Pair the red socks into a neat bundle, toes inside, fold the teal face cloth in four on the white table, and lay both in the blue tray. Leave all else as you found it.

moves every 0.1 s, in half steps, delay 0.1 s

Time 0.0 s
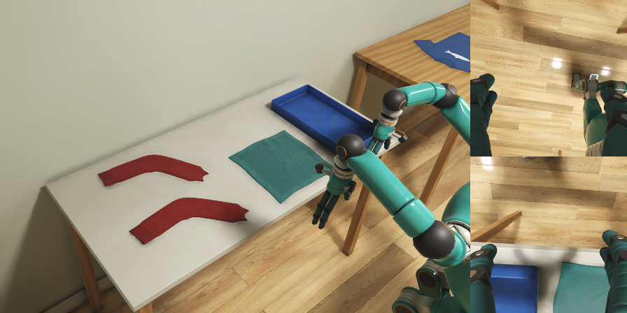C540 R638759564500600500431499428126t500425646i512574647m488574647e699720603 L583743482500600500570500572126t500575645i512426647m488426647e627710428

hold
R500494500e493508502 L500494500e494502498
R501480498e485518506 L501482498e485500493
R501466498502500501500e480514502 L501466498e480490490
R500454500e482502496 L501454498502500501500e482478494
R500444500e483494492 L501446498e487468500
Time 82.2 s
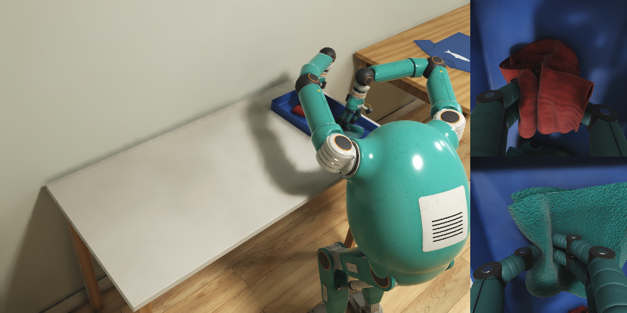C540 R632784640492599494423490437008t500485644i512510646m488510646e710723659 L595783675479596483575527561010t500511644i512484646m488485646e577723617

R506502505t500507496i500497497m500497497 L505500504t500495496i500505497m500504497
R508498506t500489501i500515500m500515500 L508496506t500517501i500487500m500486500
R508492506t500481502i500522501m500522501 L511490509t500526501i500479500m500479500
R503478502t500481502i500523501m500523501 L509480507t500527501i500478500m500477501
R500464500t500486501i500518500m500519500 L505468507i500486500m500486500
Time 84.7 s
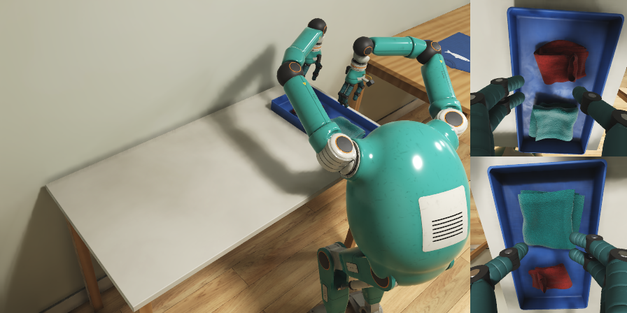C540 R625748634500600500423500436050t500466646i512533646m488533646e697703654 L588747669500600500577500563059t500539645i512462646m488462646e557704603

done
